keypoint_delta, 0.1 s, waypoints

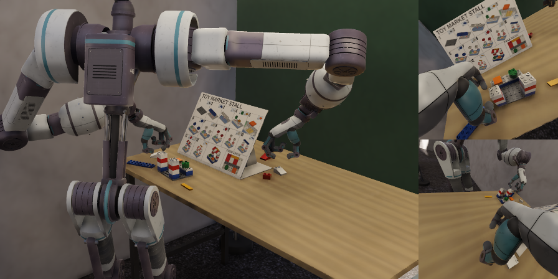R 275 704 1864, 0 99 -13, -98 2 17, 23, tips 24 28 133, 25 89 135, 9 54 93. L -216 744 2048, 8 99 -9, -77 0 -64, 23, tips 24 -28 133, 25 -88 135, 9 -55 87. Base. Camera 826, 0 32 95, 100 0 0

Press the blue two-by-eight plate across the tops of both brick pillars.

R500500500503499499494499500t500500501i500500500m500500500 L428534542514499494491502514t500500501i500500500m500500506 B500500500
